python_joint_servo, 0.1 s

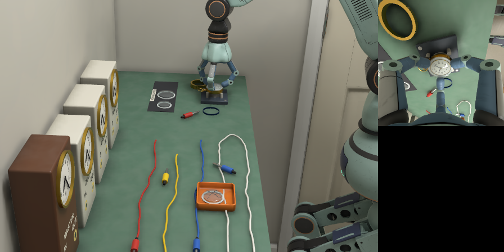R joints -2 15 102 4 53 -151, 457 28 37, 0 6 -100, -87 50 3, 43, tips 0 -31 133, 26 13 133, -25 13 133. Torso joints 152. Base. Camera 138 1488 678, 23 -86 -46, -96 -28 3
arm.servo_j([-0.031, 0.254, 1.772, 0.063, 0.920, -2.630])
arm.gripper.move(0.043)
arm.move_thumb(0.000, -0.031, 0.133)
arm.move_index(0.026, 0.013, 0.133)
arm.move_middle(-0.025, 0.013, 0.133)
torso.move(0.152)
base.move(0.000, 0.000, 0.000)

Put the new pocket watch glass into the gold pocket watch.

arm.servo_j([-0.054, 0.257, 1.772, 0.002, 0.917, -2.571])
arm.gripper.move(0.028)
arm.move_thumb(0.000, -0.029, 0.132)
arm.move_index(0.022, 0.010, 0.132)
arm.move_middle(-0.021, 0.011, 0.131)
